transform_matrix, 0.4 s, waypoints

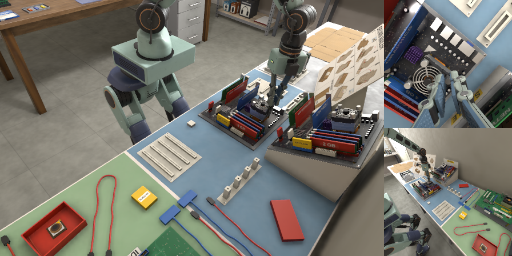R 503 135 94, 0 0 -100, 60 80 0, 10. Base. Camera 771 -612 630, -47 55 -69, 73 68 5
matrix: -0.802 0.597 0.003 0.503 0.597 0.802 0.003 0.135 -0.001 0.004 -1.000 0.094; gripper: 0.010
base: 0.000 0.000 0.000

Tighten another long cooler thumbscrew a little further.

matrix: 0.037 0.999 -0.002 0.504 0.999 -0.037 0.007 0.135 0.007 -0.002 -1.000 0.094; gripper: 0.000
